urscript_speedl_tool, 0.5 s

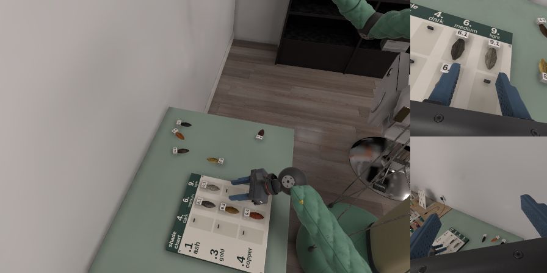R 213 338 1073, -82 10 -56, -55 14 82, 110. L 95 836 435, -81 56 15, 18 0 98, 50. Base. Camera 916, -1 78 63, 100 1 0

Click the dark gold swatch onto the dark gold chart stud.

speedl(in_tool([0.001, -0.002, 0.000, 0.00, 0.00, 0.00]), a=5) # right
rq_move(0) # right
speedl(in_tool([0.106, 0.159, 0.145, 0.18, 0.01, -0.11]), a=5) # left
rq_move(139) # left
set_base([0.000, 0.000, 0.000])
